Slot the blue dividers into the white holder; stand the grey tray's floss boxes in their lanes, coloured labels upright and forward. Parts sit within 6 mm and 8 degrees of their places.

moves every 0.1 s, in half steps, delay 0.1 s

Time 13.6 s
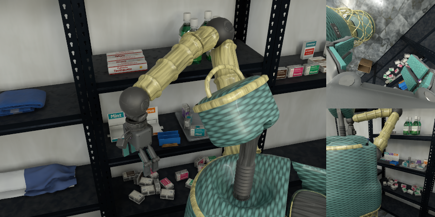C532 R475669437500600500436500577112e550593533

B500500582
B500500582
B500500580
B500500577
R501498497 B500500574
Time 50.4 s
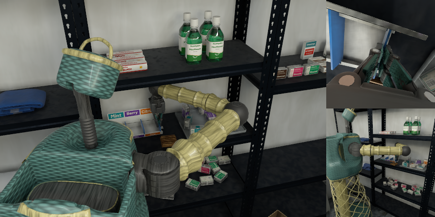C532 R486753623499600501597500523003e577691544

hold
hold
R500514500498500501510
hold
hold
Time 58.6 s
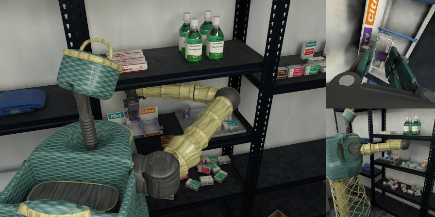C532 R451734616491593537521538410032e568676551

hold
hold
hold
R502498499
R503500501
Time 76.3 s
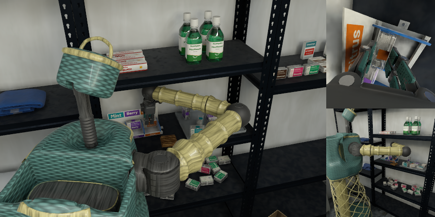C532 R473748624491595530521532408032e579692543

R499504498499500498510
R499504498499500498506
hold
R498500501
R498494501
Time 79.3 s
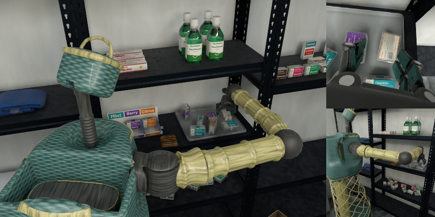C532 R588744637495583555600504502073e616692488

R517504502505496493500
R505500502
hold
hold
hold
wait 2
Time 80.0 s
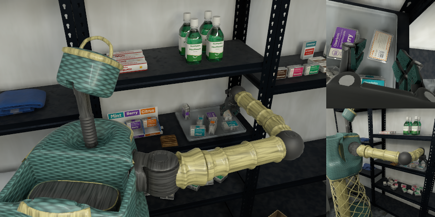C532 R592745637497582558600500505073e616692486

R496498500
hold
R496498500
hold
hold
R498506501
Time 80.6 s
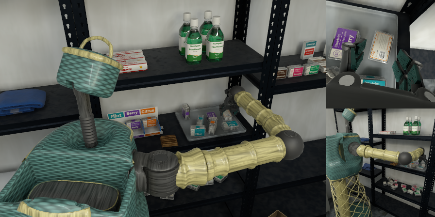C532 R591745637497582558600500505073e616692486

R498516505
R499528510
R500534512499498498500
R500530509
R498522505500500500500e497514504
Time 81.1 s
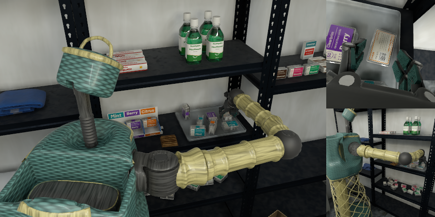C532 R591751639497582557600500506073e616693489

hold
R497502499
hold
R497498499500500500480
R498498501
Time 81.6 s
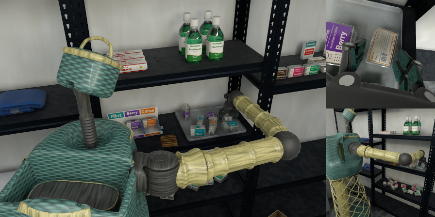C532 R591754640497582557600500506073e615695489

hold
hold
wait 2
R497488499
R495476498498502501500
R482460496494504510500
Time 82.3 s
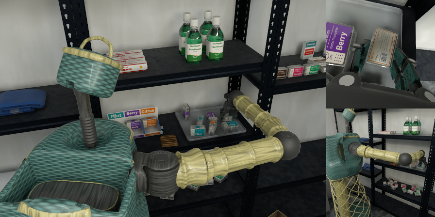C532 R591753640497582557600500506057e615694489

R461446492490506519500
R437440485482512533500
R416438481474516544500e491488525
R403442479467518551500e488494532
R398448477463520553500e486494536
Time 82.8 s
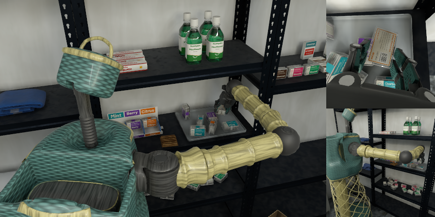C532 R578739637481586547597524495057e614690492

R395452477459522553500e483496539
R393458473452522550500e481498540
R394472470446524547500e478502547
R396486469438524542500e475510549
R400504469433524536500
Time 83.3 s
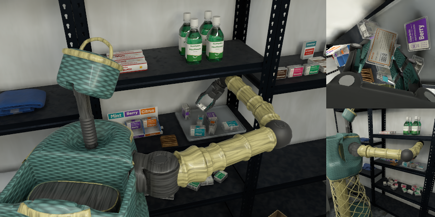C532 R550727630447583520572556458057e610690503

R404522469426524528500
R409534469422522521500e463522560
R415542472424520515500e462530556
R429548476436516509500
R446544482450512505500
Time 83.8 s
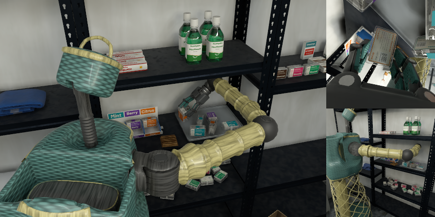C532 R525734622428567481546525414057e601694518

R463530487468508504500
R477518492480504502500
R490508494
R496504497
R500500500500500500500
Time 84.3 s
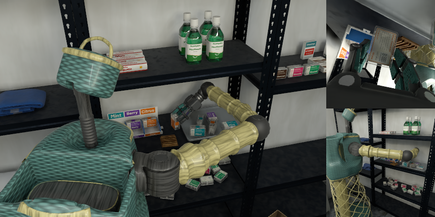C532 R516741619425557468540500408057e596697524

hold
hold
R497504499
R499510498
R500516500
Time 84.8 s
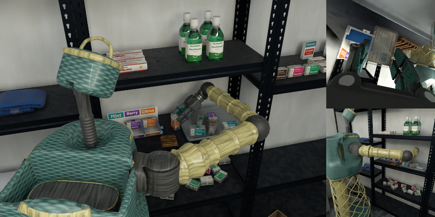C532 R516742619425557468540500408057e596698524

R500518500e499516498
R499516498
R499512498500500500514
R500506500
hold
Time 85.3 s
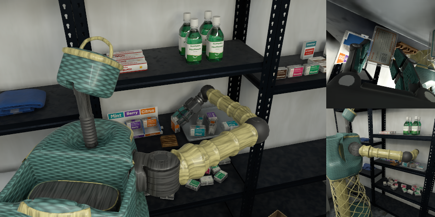C532 R516746619425557468540500408057e596700524

R497500499
hold
hold
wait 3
R500500500
hold
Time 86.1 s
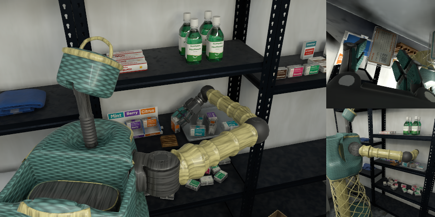C532 R516747619425557468540500408071e596700524

hold
hold
R503490501
R508480502
R512472505
R513468507
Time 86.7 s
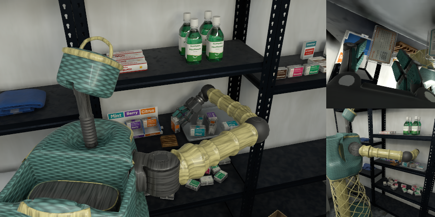C532 R517745619425557468540500408071e596699524

R515464506510498501500
R514466501523494501500e516490480
R509472492546488500500e529494461
R504482486565484498494e539494446
R501490481577478494500e544496432
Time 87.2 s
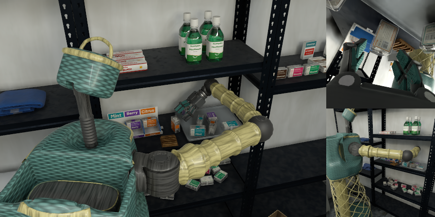C532 R521736620426563475544518412071e600696519

R497496479582474491486e545498424
R495500480583472485500e542496424
R494504478583472481492e537500427
R493504479580472475500e534502426
R493504479579472469500e530500428
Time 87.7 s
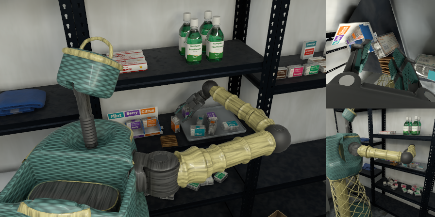C532 R520736614436576514567563461048e611695499

R490506478578474463500e526496432
R492508477574474461500e522496437
R493506479567476460500e516502447
R492506482562482458500e512508456
R492504486554486461500
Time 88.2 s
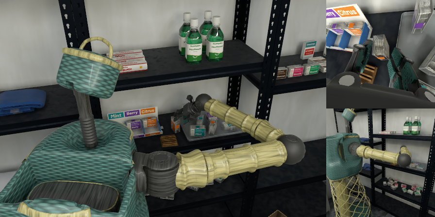C532 R519737609455571554589540522048e618695482

R493504488544488464500
R495502491531492473500
R496502493521496484500
R499500498509498492500
R500500500
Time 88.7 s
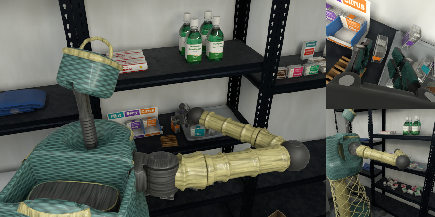C532 R517738605467558575592501539048e619697476

hold
hold
R495508503
R492518507502498499500
R492530514
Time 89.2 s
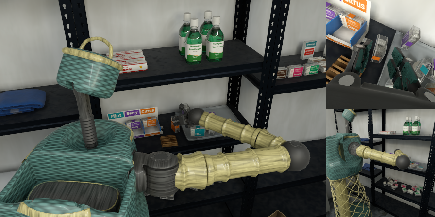C532 R517739606468558575592500540048e619697476

R491536517500498500500
R490530515
R494522510
R496510505
hold
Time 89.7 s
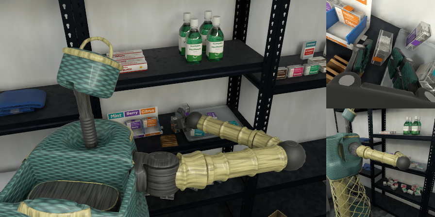C532 R515747609466557575591500541048e618700481

hold
R499500498500500500480
hold
hold
hold
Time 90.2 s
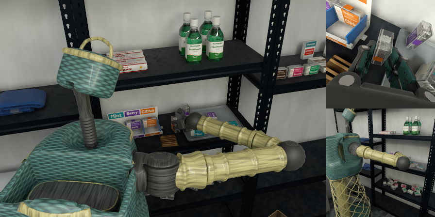C532 R515747609466557575591500541031e617700481

hold
hold
R498488501
R497478502499500498500
R493470508498506488500
R487466519493512476500e483494555
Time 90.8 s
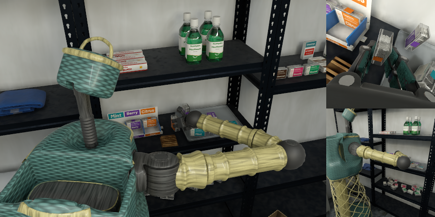C532 R515744610468558575591499540032e617699481

R477470533485516465500e465494598
R471478546475518459500
R469484554465514462500
R467486560456506467500
R466490563450494476500e417456629
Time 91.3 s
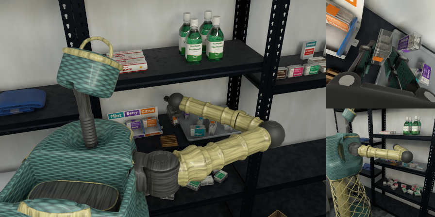C532 R509738621498579561592478533032e607695508

R469496563446486485500e415468614
R472500564444478490500e415476603
R476502559447472495500e416484591
R481502548455472498500
R486500536466476496500
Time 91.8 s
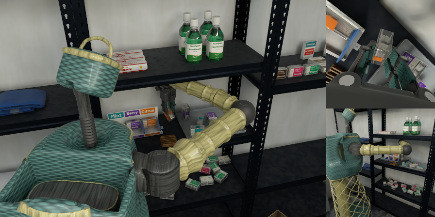C532 R501738638500599514580492559032e584687539

R491500521476482495500
R495500512486490496500
R498500505495496498500
R498498501
R499498498502500499500
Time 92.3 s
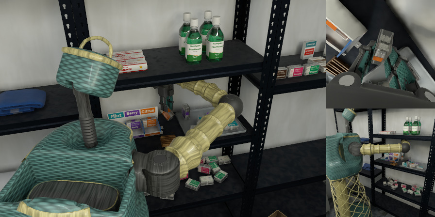C532 R500739642502600497573500569032e572684549

hold
hold
R498506501e496510505
R499516503e496516505
R495522507500502500500
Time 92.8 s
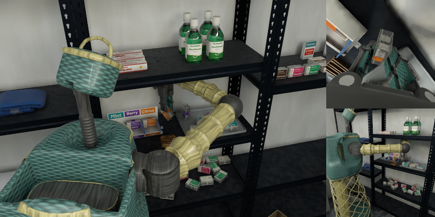C532 R500740643503600498573500569032e572685549

R488524511
R480526518501500502500
R476532523504500503500
R479534519504500503500
R486530512
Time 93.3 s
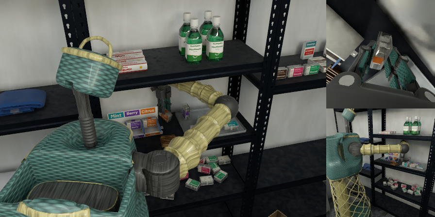C532 R495746647502600499573500568032e567688552

R497518506502500503500
Re503518498
R500508500
hold
R500506500
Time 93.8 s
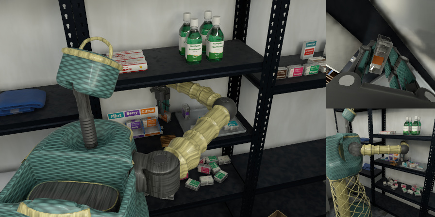C532 R494748648500600499573500568032e566690553

R502496499
R503482496501498502500
R512462480504488507500
R521450460509474511500
R527448434519456517500
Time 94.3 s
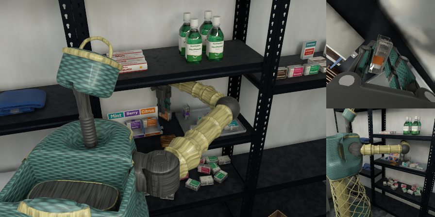C532 R496743646497600502568501573032e569688551

R524454416530442520500
R497464412541434511500
R464474415548432500500
R429486427544438484500
R408496439535446469500
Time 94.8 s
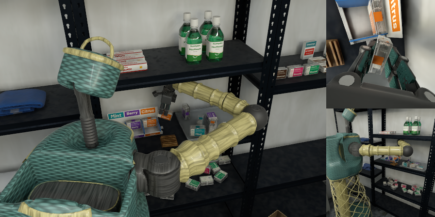C532 R494733624482593531519472594032e593686528

R409506457519458464500e460514548
R423510470503470469500e445520561
R450512480494482478500
R471504489495490487500
R484504493
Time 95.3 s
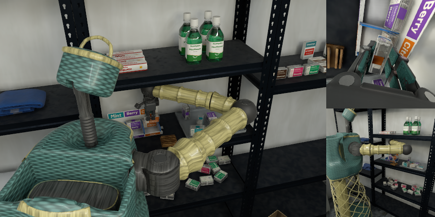C532 R475735614496593537480463591032e585685538

hold
R501500502500500500500
R498498501
R499500498
R500506500497500499500
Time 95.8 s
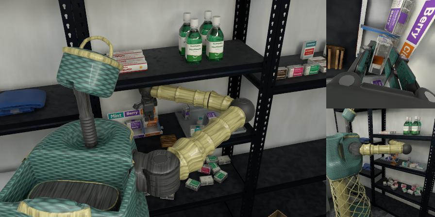C532 R473735614497593536479464591032e583684540

R501512502496500500500
R499522503496500500500
R497528504495500498500e493518508
R497530504
R497532504497500499500
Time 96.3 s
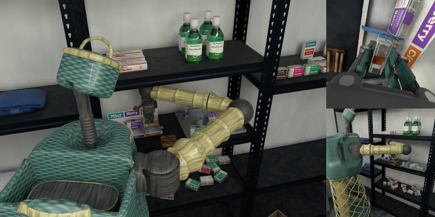C532 R473741615497595532479468592032e582686541

R497526504497500499500
R497522504
R498518505
R499514503e498512501
R500508500e498510501
